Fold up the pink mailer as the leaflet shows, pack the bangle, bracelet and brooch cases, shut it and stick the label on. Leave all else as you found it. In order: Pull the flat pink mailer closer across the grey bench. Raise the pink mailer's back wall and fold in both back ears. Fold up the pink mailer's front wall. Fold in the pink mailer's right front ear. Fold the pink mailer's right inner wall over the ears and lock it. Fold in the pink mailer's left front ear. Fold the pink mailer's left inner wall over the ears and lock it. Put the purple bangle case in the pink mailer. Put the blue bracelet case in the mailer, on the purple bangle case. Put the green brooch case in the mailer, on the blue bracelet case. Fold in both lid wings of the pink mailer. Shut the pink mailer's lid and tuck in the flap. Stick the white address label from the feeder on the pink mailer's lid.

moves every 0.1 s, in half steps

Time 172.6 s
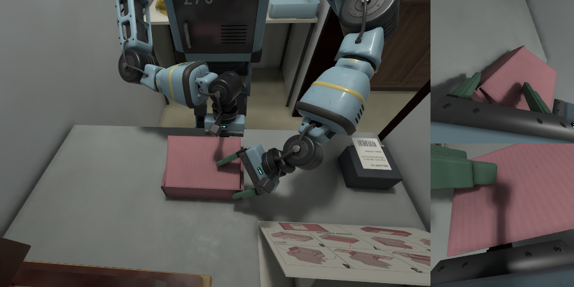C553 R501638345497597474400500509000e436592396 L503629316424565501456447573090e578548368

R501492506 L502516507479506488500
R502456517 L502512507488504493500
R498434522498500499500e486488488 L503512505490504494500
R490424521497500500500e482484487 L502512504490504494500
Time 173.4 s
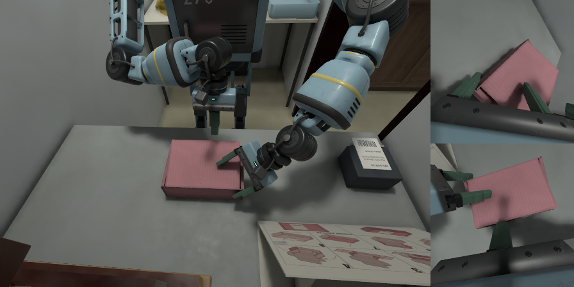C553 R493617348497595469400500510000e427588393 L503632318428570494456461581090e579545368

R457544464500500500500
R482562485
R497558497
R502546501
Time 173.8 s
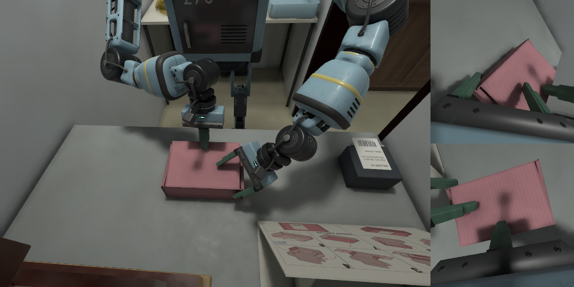C553 R487628343497595469400500510000e422590396 L503632318429570494456461581090e579545368

R500536500
R500528500 L501498496
R500516500 L510484485
R501500498 L523470475500500500460
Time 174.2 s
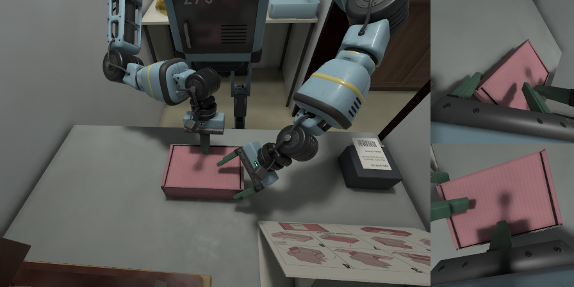C553 R487633343497595469400500510000e423592398 L504630316429570494456462581090e579544368

R504462493507500501500 L542456481500500500460
R506424487514500499500e515464463 L558450493500500500460
R506438490 L567444501500500500461e564464520
L562450507e563472521
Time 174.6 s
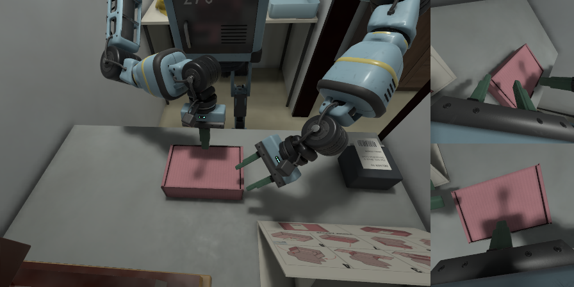C553 R488623341497597475400500510000e425587393 L515619314429570494456462581042e589537370

R500500503503500500500 L537468505
hold
hold
L498500499
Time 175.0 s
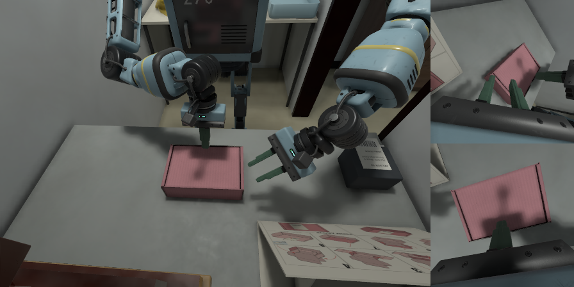C553 R488622341498597476400500510000e425587393 L520615315429570494456462581032e594534372

hold
hold
hold
L528506513486502501500
L559510526470502501500
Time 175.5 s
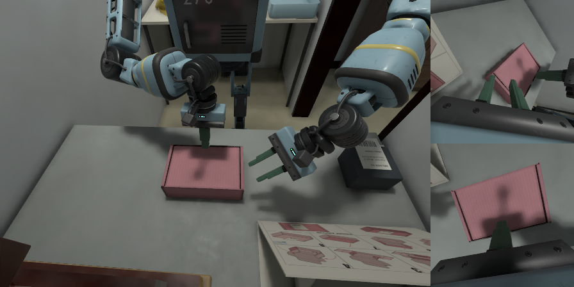C553 R488623341498597476400500510000e425587393 L522616316429570492456465583032e597534373

L572510532465502502500
L567508532463502503500
L565510531463502503500
L564510530465502502500
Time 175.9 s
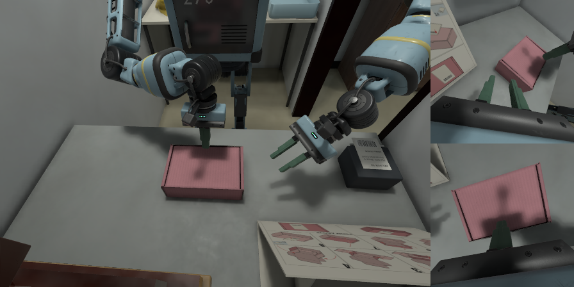C553 R488622341498597476400500510000e425587393 L538618323427564474458489590032e616538386

L564510530465502502500
L565510531465504505500
L565510531465504505500
L565508531463502503500
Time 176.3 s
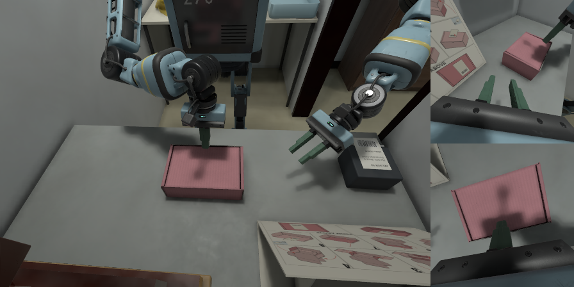C553 R488623341498597476400500510000e425587393 L552620329425553460460513591032e630549404

L562508529465502502500
L559508526467502501500
L556508523473498495500
L553508524479494485500
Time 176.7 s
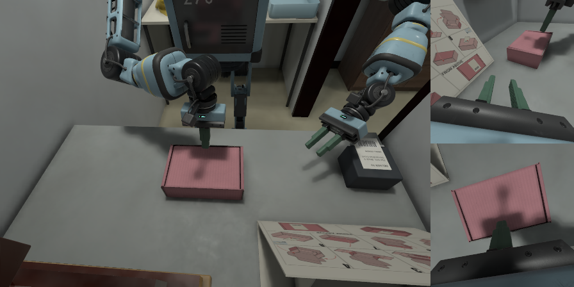C553 R488623341498597476400500510000e425587393 L566622336426543448461535585032e636556421

L550508524484492476500
L548508524486490470500
L545508522489488470500
L543508520490488471500
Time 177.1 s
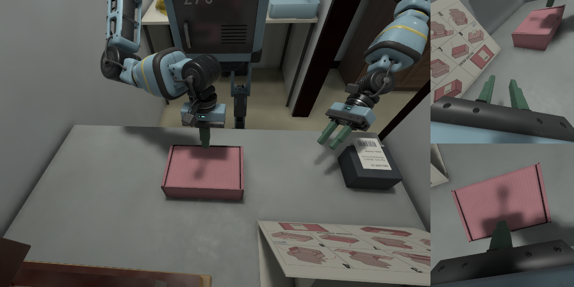C553 R488622341498597476400500510000e425587393 L577623341440551438464552577032e640551429

L540508518491488474500
L536506517492490478500
L531506516494492479500
L534506515494490476500
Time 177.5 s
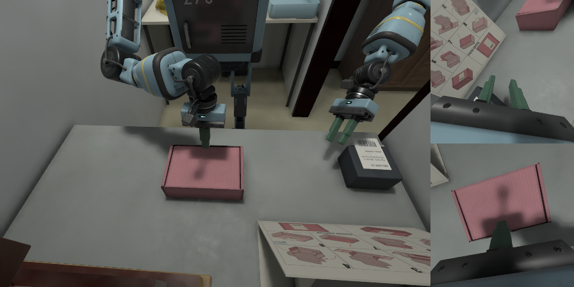C553 R488623341498597476400500510000e425587393 L585624344455556431469563571032e642549436

L541508519492488472500
L547508521489488470500
L549508523489488470500
L549506523490488468500
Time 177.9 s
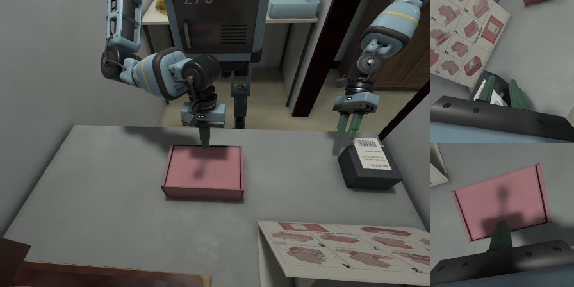C553 R488623341498597476400500510000e425587393 L594626349474559423479574564032e643546441

L547506521489486467500
L547508521489486467500
L548510524490488468500
L549508523490488468500
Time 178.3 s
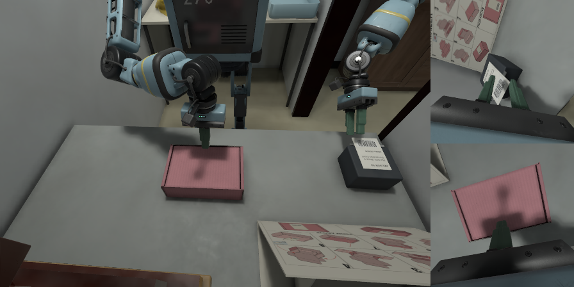C553 R488623341498597476400500510000e425587393 L605627353496555417493583555032e643543441

L549508523490486468500
L540506521492488472500
L521504512494494485500
hold
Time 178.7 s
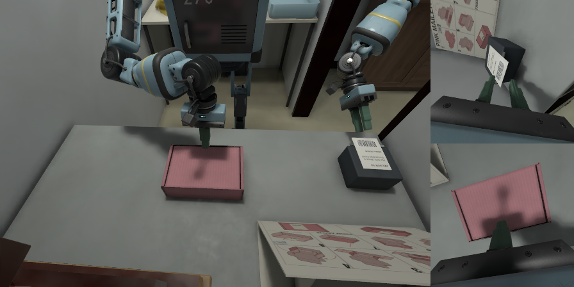C553 R488623341498597476400500510000e425587393 L613628357512549414504587550032e643545442

hold
hold
L497508482e496520502
L493516465e493542505
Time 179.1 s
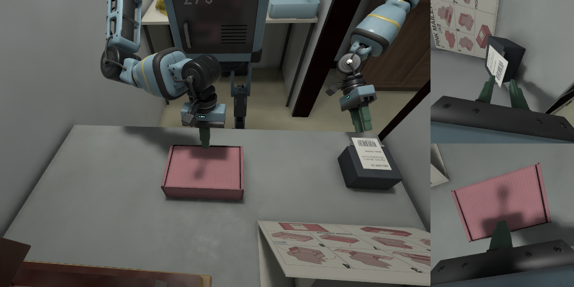C553 R488622341498597476400500510000e425587393 L613629356513549414504587550032e643547443

L492512462500502500500e491546508
L496510473
L498500483
hold
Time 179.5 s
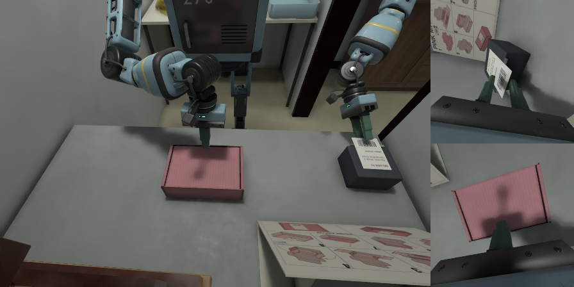C553 R488622341498597476400500510000e425587393 L612631350512549413505587550032e641555444

hold
L500500500502500501468
hold
hold
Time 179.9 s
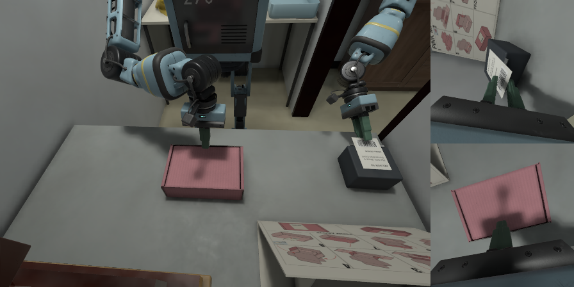C553 R488623341498597476400500510000e425587393 L612631349512549414505586550014e641554444

hold
L500502500500500500500
hold
L501512506
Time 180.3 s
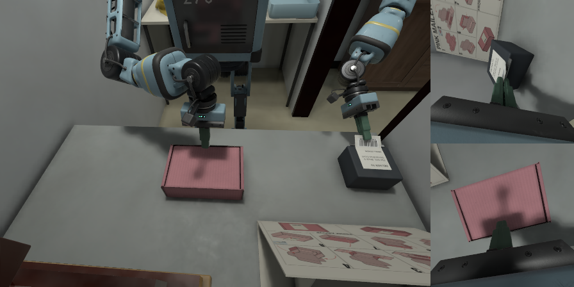C553 R488623342498597476400500510000e425587393 L612629349512547413505588548001e641554444

L501502506503500500500
L501488508500500500500
L501476511499500502500
L501466511496500502500
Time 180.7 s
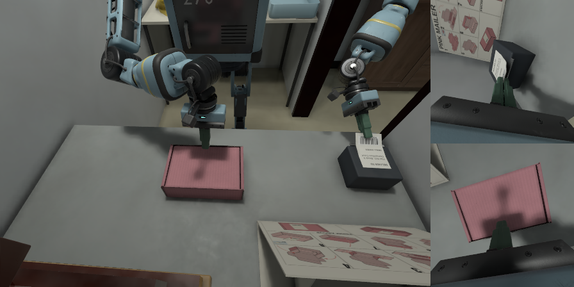C553 R488623341498597476400500510000e425587393 L612626350512546412504588547000e642550443

L502462510493500499500
L504456508490498499500
L504442511484498500500
L502434517480500502500
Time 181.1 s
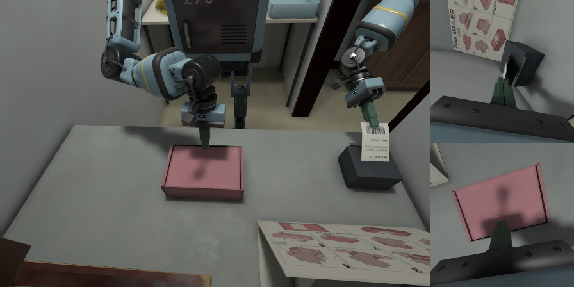C553 R488622341498597476400500510000e425587393 L612616352512539409504592539000e643538438

L500456513
L500486503
hold
hold
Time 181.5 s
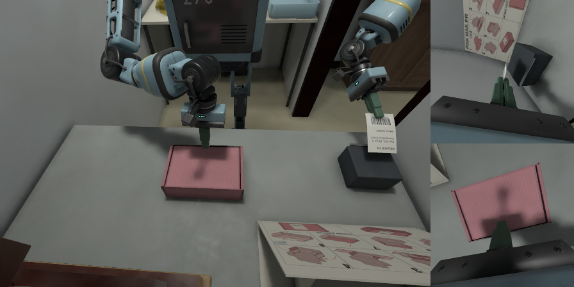C553 R488623341498597476400500510000e425587393 L612610354511534407503594535000e643531435

L500500500497500500500
hold
R497500495500490500520 L476502498504500501500
R490498484499476502500 L431502492513498500500
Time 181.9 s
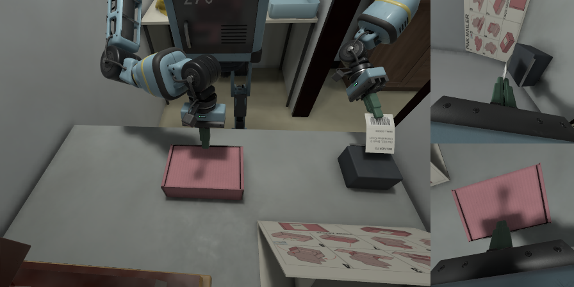C553 R488622341498597476400500507000e424587393 L610610354511534407503594535000e643533436

R484498476502466501500 L401502488517498501500
R482498475502462501500 L391502487519500503500
R485496474502462501500 L389502486517500501500
R486498476502462501500 L389502486517500501500
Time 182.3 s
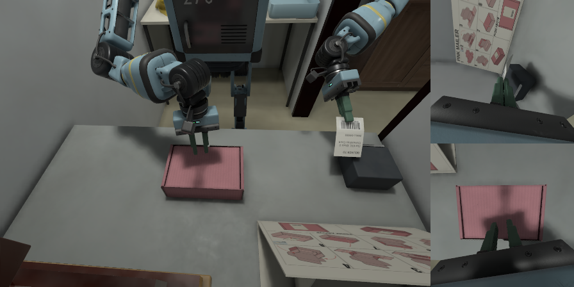C553 R484622336504597477402499479020e420583391 L588611351513546412501588547000e639562444

R485498474502462501500 L388504484519502503500
R484496476502462501500 L389502486519502503500
R484498476502464501500 L389502486517500501500
R484498476502464501500 L391502487518500500500
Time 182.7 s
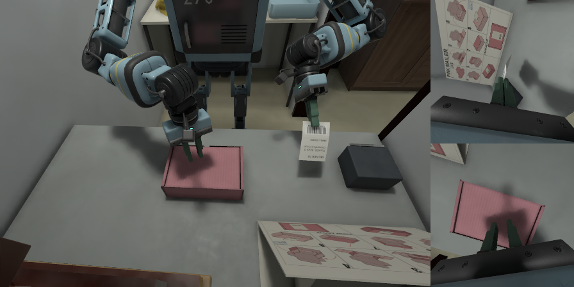C553 R481621330509598480412498452020e416579389 L563611348513558420499581559000e621589433

R485496474502462501500 L391502487514500502500e397568427
R485496474502462501500 L391502487
R484498476502462501500 L394502487497500500500
R484498476502462501500 L392502488488500498500
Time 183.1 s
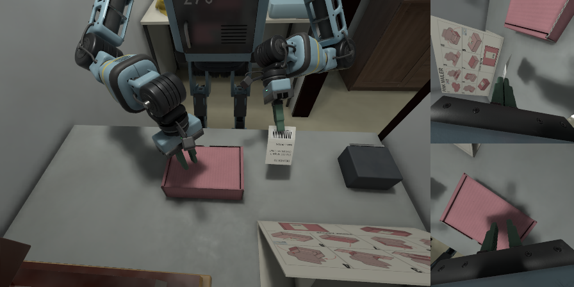C553 R477621325513598484430498429020e415575386 L539612345512563423498578563000e598603420

R484496476502462501500 L392502488484500497500
R484496476502462501500 L394502487481500497500
R485496474502464501500 L394502487480502499500
R486498476502464501500 L392504488483502499500
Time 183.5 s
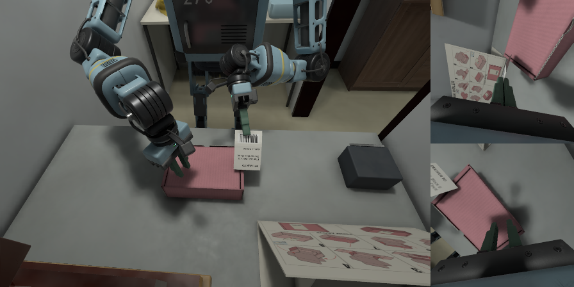C553 R473620319516598490453499412020e416570384 L515613342513552415500585552000e576608415

R485498477502462501500 L394502487483500499500
R485498477502462501500 L394502487481502497500e413496479
R484498476502462501500 L394502487481502497500e415490481
R485496477502462501500 L394502487483502499500e411486485
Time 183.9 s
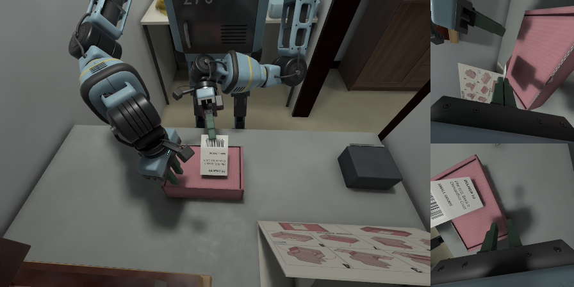C553 R470619314517598496480500402020e420566381 L492613339514539409502592540000e556608410

R489496483500470500500 L418502492487502500500e430486491
L463500498
R501500498 L493500499499500502500
R503502500499500502500
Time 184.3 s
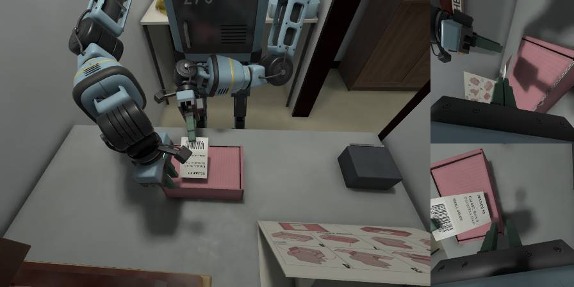C553 R468619311518598499493500400020e422563379 L480613338514533407502594534000e546606409

hold
hold
L503514500
L503528500
